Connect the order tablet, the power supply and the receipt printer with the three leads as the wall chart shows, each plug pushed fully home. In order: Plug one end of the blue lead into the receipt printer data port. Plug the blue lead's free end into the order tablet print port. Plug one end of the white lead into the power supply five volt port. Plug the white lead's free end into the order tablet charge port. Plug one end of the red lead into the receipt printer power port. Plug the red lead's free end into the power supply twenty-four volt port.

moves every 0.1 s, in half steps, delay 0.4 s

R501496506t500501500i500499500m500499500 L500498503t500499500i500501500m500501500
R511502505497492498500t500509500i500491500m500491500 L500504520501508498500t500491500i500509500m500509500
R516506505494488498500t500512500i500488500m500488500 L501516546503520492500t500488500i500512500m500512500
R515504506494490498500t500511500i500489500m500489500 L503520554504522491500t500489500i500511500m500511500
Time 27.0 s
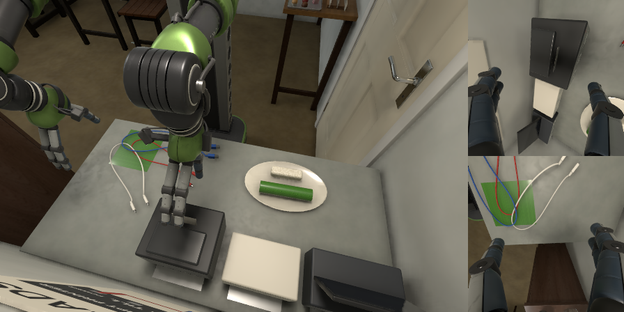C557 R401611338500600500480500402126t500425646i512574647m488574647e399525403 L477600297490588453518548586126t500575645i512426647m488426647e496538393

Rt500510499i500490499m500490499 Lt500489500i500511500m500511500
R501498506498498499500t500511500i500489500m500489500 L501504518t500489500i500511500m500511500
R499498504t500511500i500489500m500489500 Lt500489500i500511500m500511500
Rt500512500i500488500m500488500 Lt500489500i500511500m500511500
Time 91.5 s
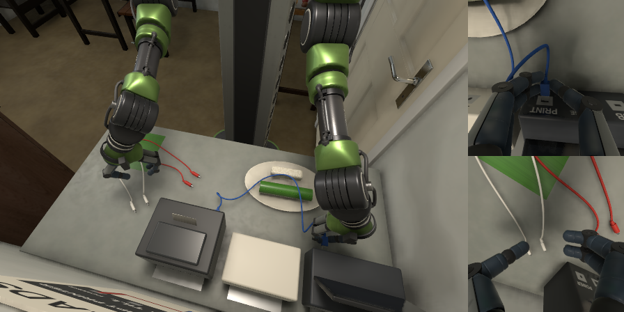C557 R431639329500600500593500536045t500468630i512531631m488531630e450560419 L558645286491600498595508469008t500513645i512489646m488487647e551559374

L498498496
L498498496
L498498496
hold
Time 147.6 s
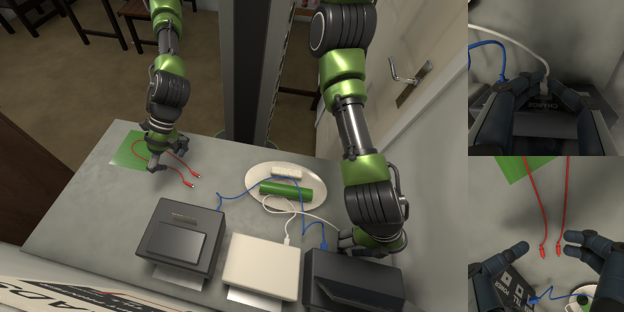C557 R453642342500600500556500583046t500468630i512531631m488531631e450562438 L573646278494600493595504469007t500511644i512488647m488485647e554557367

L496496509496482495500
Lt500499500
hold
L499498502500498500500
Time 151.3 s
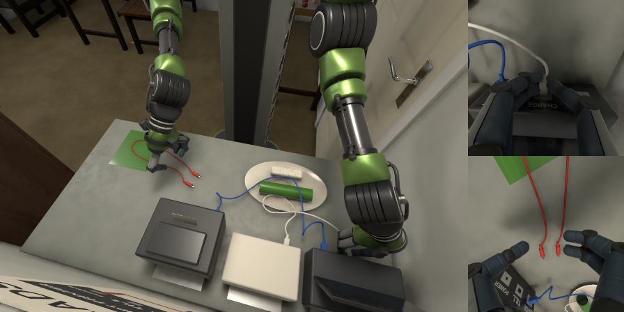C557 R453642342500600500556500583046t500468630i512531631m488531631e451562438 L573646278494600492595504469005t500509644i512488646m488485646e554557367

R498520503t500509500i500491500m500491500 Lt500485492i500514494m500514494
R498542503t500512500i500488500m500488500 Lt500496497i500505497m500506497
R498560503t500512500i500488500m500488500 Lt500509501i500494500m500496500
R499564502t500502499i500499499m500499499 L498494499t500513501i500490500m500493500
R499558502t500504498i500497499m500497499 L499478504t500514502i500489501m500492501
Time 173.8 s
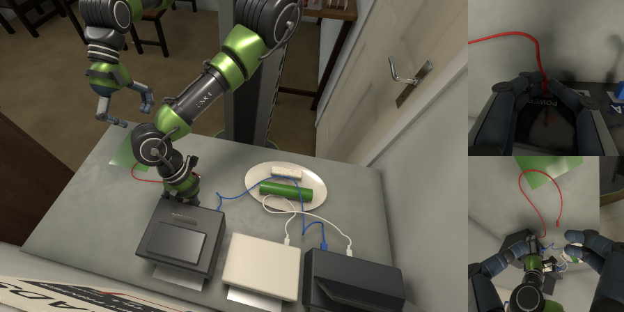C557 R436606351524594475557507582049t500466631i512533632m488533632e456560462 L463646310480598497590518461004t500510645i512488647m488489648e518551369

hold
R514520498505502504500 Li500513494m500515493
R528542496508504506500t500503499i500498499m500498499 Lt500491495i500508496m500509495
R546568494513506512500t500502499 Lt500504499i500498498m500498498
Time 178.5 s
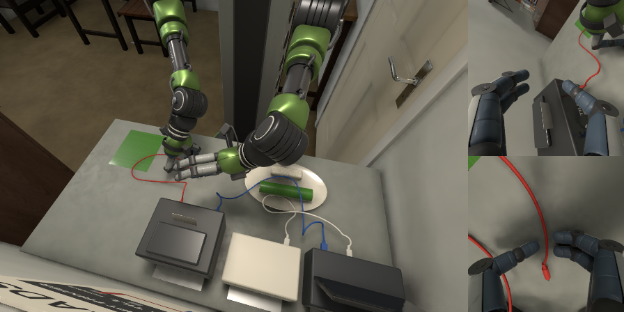C557 R459658349500600500566500575015t500483629i512516631m488516630e451562436 L473611314407536493530587539050t500534645i512467646m488467647e549562391

R500498503t500505500i500495500m500495500
R500496503t500504500i500495500m500495500
R499494502t500504500i500495500m500495500
R500490500t500505500i500495500m500495500
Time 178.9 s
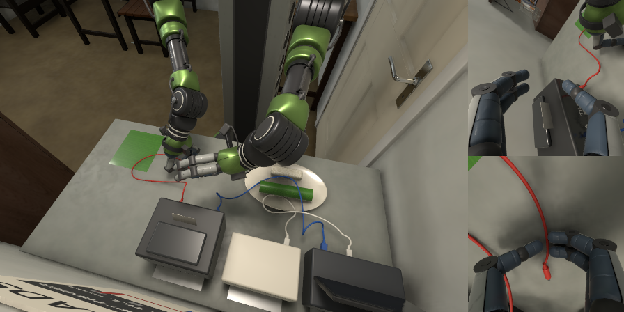C557 R459657348500600500566500575005t500488629i512511631m488511630e451562436 L473611314407536493530587539050t500534645i512467646m488467647e549562391

R500488500i500494500m500495500
R500484503t500501499i500498499m500498499
R500478503t500504497i500496497m500496497
R500468503t500507495i500494496m500494496
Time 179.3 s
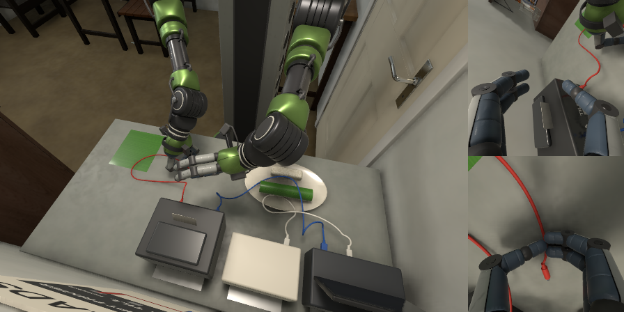C557 R459657349500600500566500575000t500493630i512505631m488505631e451562437 L473611314407536493530587539050t500534645i512467646m488467647e549562391

R500456503t500508495i500493496m500493496
R500446503
R500440500
R500438503
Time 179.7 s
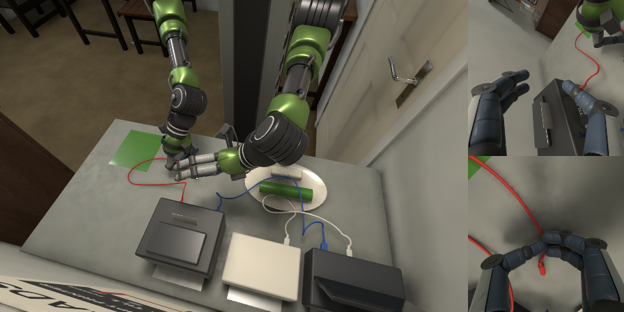C557 R459655348500600500566500575000t500493630i512504632m488504632e451562438 L473611314407536493530587539050t500534645i512467646m488467647e549562391

R499438502
R500450503
R502470501
hold
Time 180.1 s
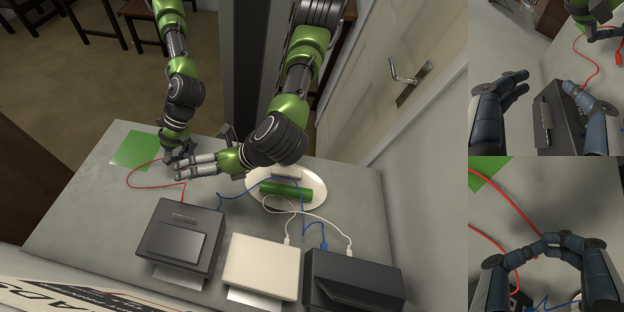C557 R459647349500600500566500575000t500494630i512503632m488503631e450562441 L473611314407536493530587539050t500534645i512467646m488467647e549562391

hold
R499498502
R499498502
hold
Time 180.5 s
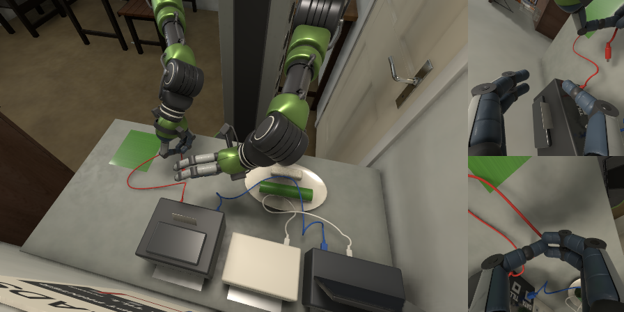C557 R459638349500600500566500575000t500494630i512503631m488503631e449562444 L473611314407536493530587539050t500534645i512467646m488467647e549562391

Rm500495497
hold
hold
R494484498501506498500 L489502512505498511500t500501500i500499500m500499500
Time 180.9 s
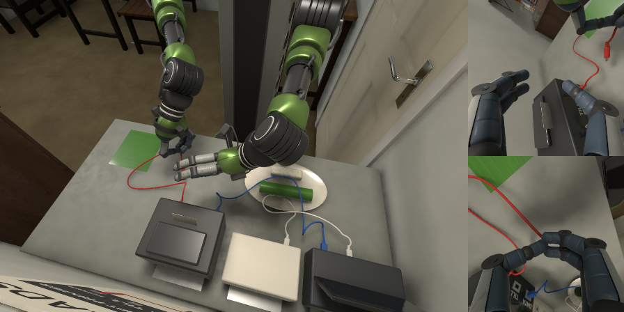C557 R459638349500600500566500575000t500494630i512503631m488503631e449562444 L473611314407536493530587539050t500534645i512467646m488467647e549562391

R486464492502514497500 L476506522511494523500
R476440485503524492500 L466510532518492536500
R468422479504534488500 L460510538524490545500
R460410476505542486500 L458510541527488552500
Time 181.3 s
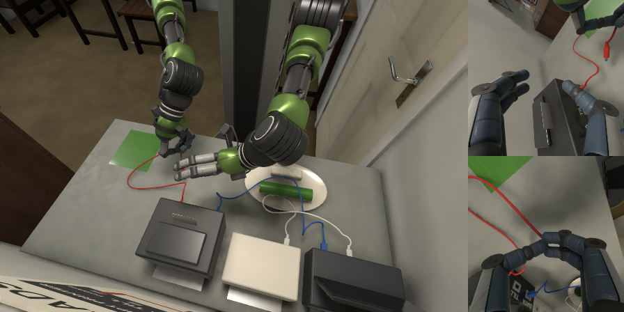C557 R459637349500600500566500575000t500494630i512503631m488503631e449562444 L473611314407536493530587539050t500534645i512467646m488467647e549562391

R459404475505546486500 L458510541527488552500
R459404475508546486500 L463510537523488546500
R460406476507544488500 L468508531517490537500
R465418480505538489500 L480506520511494523500
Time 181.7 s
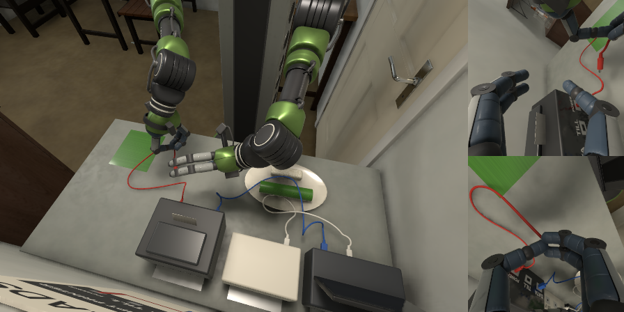C557 R455629346504600501574496567000t500495630i512503631m488503631e450562442 L468612318402520492514587547051t500535645i512466646m488466647e550562392

R472434484504530491500
R481450489503522492500 L498500506502500504500
R486462492504514495500
R491476496501508498500
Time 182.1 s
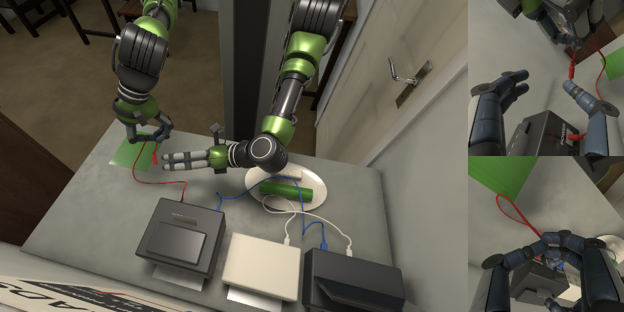C557 R448611341514599502590486542000t500495630i512503631m488503631e451562432 L460614325401492486485579560051t500535645i512466646m488466647e549562391

hold
hold
hold
hold
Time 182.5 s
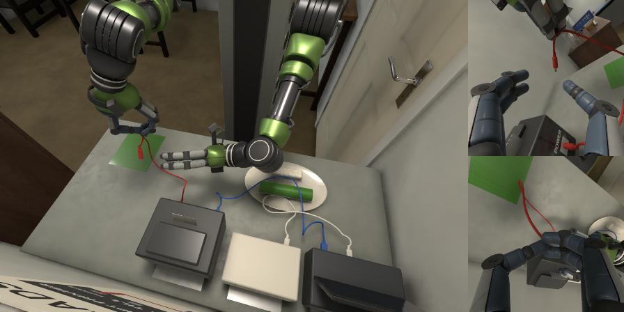C557 R445603339518598502594482530000t500495629i512503631m488503631e450562429 L460614325402489485482577561051t500535645i512466646m488466647e549562391

hold
hold
hold
hold
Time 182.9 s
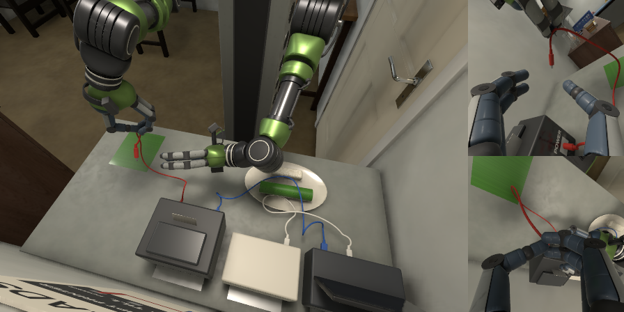C557 R444602339519598502594482529000t500495629i512503631m488503631e450561428 L460614326402489485482577561051t500535645i512466646m488466647e549562391

hold
hold
hold
hold
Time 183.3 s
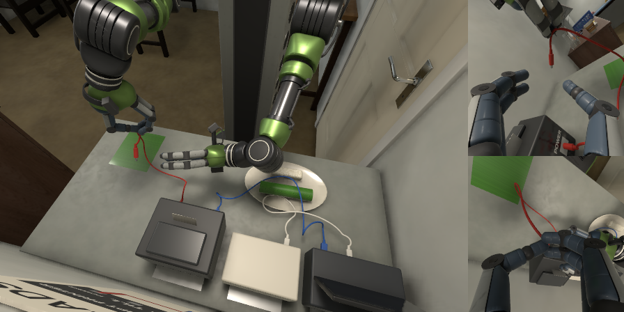C557 R444602339519598502594482529000t500495629i512503631m488503631e450561428 L460614326402489485482577561051t500535645i512466646m488466647e548562391

hold
hold
hold
hold
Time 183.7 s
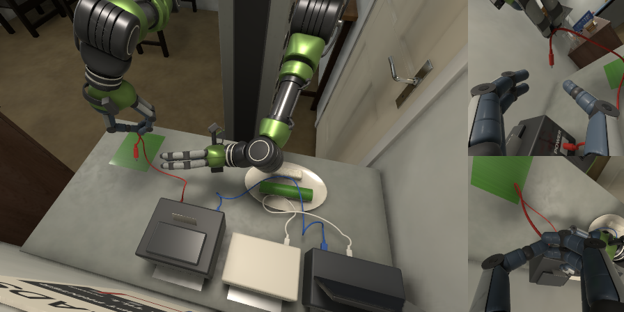C557 R444602339519598502594482529000t500495629i512503631m488503631e450561428 L460614326402489485482577561051t500535645i512466646m488466647e548562391

hold
L482492511504502498500t500492500i500508500m500509500
L463484520508502499500t500488500i500512500m500512500
L443476530514504498500t500492500i500508500m500507500
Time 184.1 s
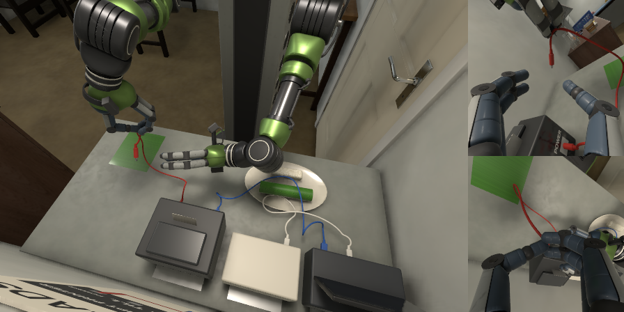C557 R444602339519598502594482529000t500495629i512503631m488503631e450561428 L460614326402489485482577561051t500535645i512466646m488466647e549562391

L433474530516506499500t500497499m500503499
L435478522514506498500t500498500i500503500m500503500
L444486509t500498500i500502500m500502500
L456492500t500495499i500504499m500504499
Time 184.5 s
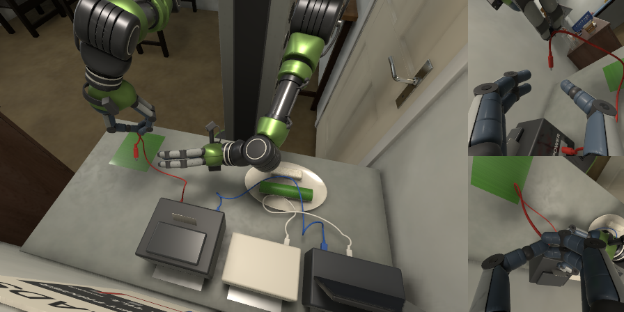C557 R444602339518598502594482529000t500495629i512503631m488503631e450561428 L456612327402490486483575564035t500526645i512474647m488474647e548562391

L467496498t500498500i500502500m500502500
L480496500i500502500m500502500
Lt500502501i500499501m500499501
Lt500501500i500500501m500500501
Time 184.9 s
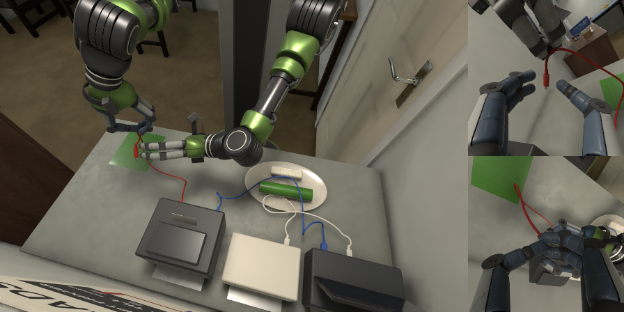C557 R444602339519598502594482529000t500495629i512503631m488503631e450561428 L445609330401492488486571569029t500524645i512477646m488477647e545562389

hold
hold
Lt500500501
Lt500498501i500502500m500502500
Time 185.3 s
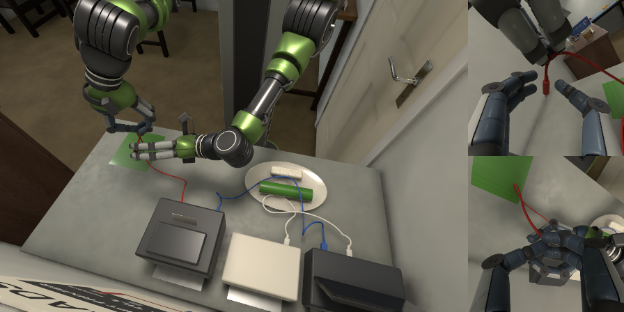C557 R444602339519598502594482529000t500495629i512503631m488503631e450561428 L442609330401492488486570570026t500522645i512479646m488479646e544562387

Lt500498500i500504499m500504499
L499500502500502503500t500497500i500505499m500505499
Lt500495500i500506500m500506500
Li500505500m500505500
Lt500495500i500505500m500505500
Lt500495500i500505500m500506500
Lt500495500i500505500m500505500
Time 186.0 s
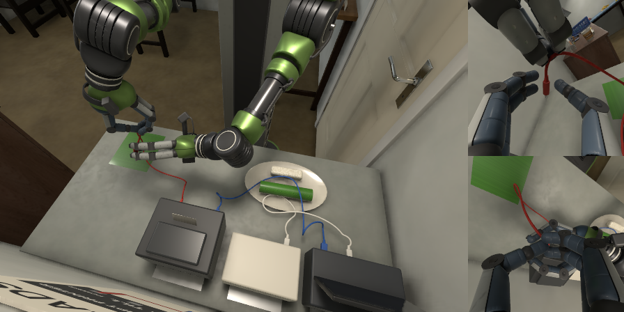C557 R444602339519598502594482529000t500495629i512503631m488503631e450561428 L442609330401492488486570570021t500520645i512482646m488482646e544561387

Lt500495500i500505500m500505500
Lt500500499i500505500m500501500
Lt500497499i500502499m500503499
Lt500493498i500505498m500506498
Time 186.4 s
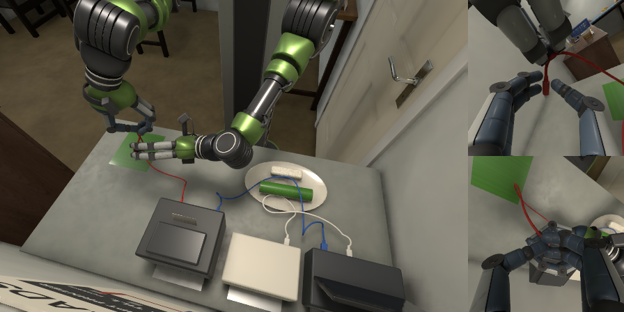C557 R444602339519598502594482529000t500495629i512503631m488503631e450561428 L442609330401491489486570570009t500515646i512488647m488488647e544561386

Lt500489497i500506497m500508497
Lt500489496i500507497m500509497
hold
hold
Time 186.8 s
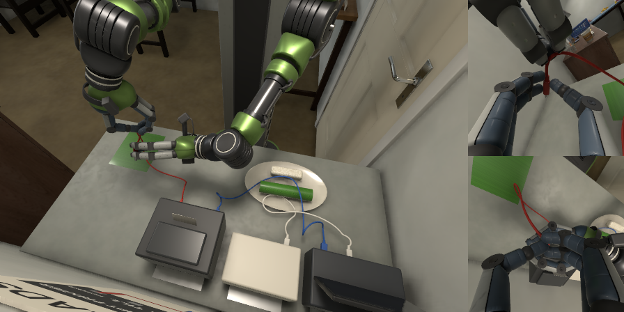C557 R444602339519598502594482529000t500495629i512503631m488503631e450561428 L442609330401491489486570570007t500514646i512491647m488489647e544561386

Lm500509496
hold
hold
hold
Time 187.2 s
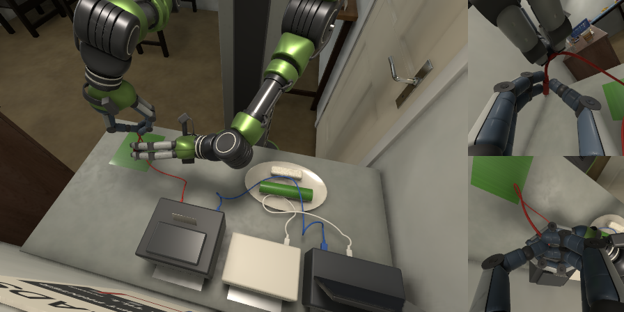C557 R444602339519598502594482529000t500495629i512503631m488503631e450561428 L442609330401491489486570570005t500512646i512491647m488490647e544561386

hold
hold
hold
hold
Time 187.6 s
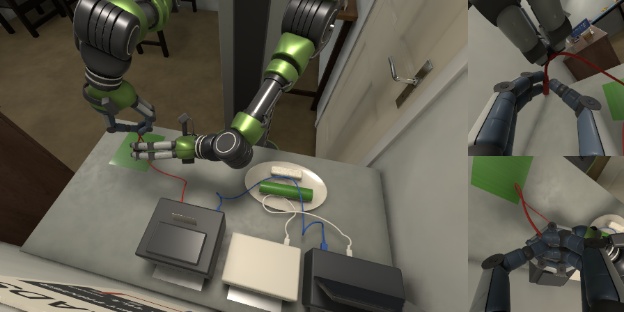C557 R444602339519598502594482529000t500495629i512502631m488503631e450561428 L442609330401491489486570570005t500512646i512491647m488490647e544561386

hold
hold
L502498501
hold
Ri500495497
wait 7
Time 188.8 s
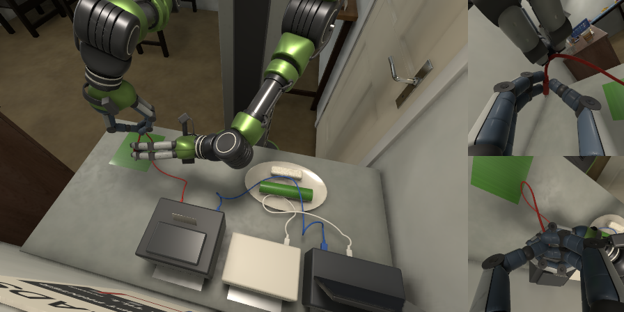C557 R444602339519598502594482529000t500495629i512502631m488503631e450561428 L442609330401491489486570570005t500512646i512491647m488490647e544561386

hold
hold
hold
hold
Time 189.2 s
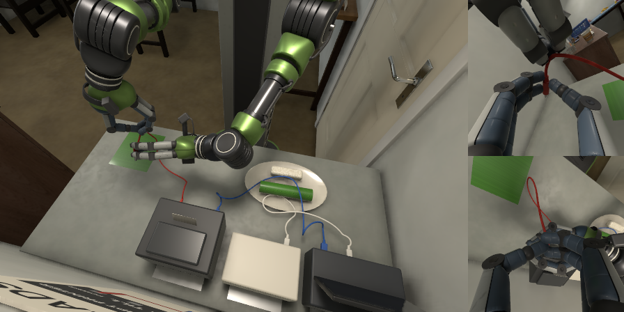C557 R444602339519598502594482529000t500495629i512502631m488503631e450561428 L442609330401491489486570570005t500512646i512491647m488490647e544561386

hold
hold
hold
hold
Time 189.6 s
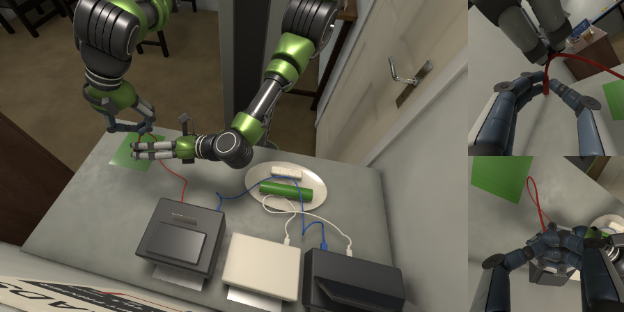C557 R444602339519598502594482529000t500495629i512502631m488503631e450561428 L442609330401491489486570570005t500512646i512491647m488490647e544561386

hold
hold
hold
hold
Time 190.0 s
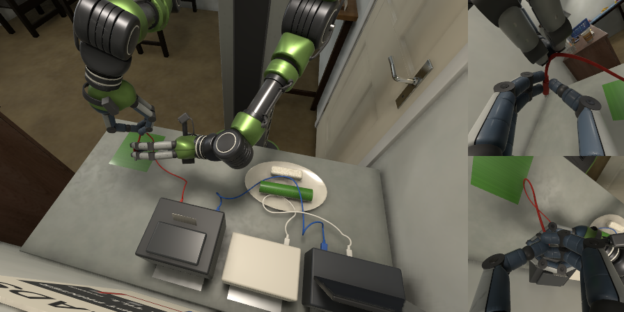C557 R444602339519598502594482529000t500495629i512502631m488503631e450561428 L442609330401491489486570570005t500512646i512491647m488490647e544561386

hold
hold
hold
hold
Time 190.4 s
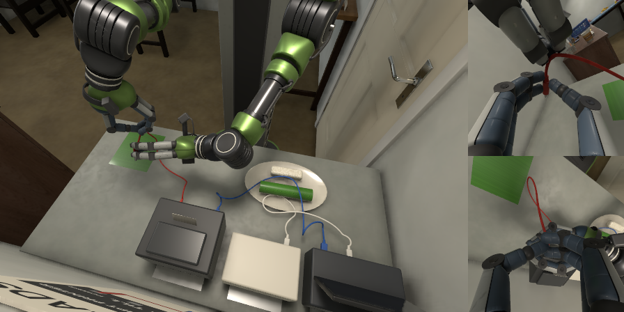C557 R444602339519598502594482529000t500495629i512502631m488503631e450561428 L442609330401491489486570570005t500512646i512491647m488490647e544561386

hold
hold
hold
hold
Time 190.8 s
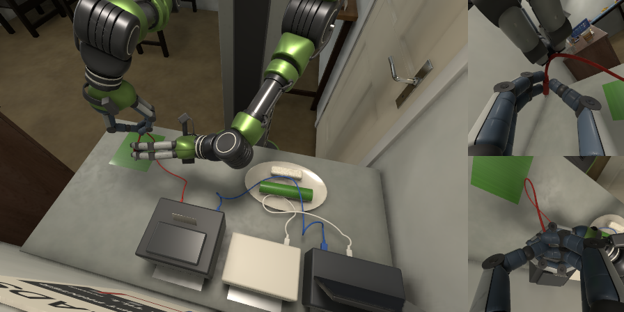C557 R444602339519598502594482529000t500495629i512502631m488503631e450561428 L442609330401491489486570570005t500512646i512491647m488490647e544561386

hold
hold
hold
hold
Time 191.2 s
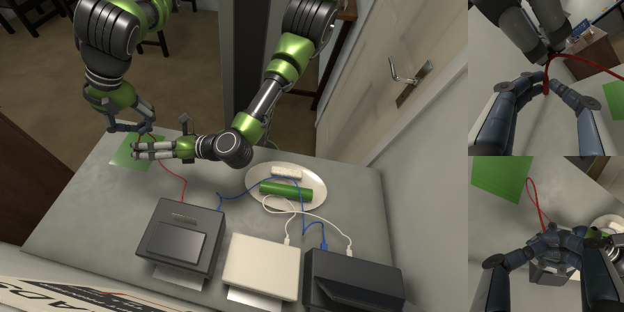C557 R444602339519598502594482529000t500495629i512502631m488503631e450561428 L442609330401491489486570570005t500512646i512491647m488490647e544561386

hold
hold
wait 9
Rt500505497i500497497m500496497
Rt500499499i500503499m500502499
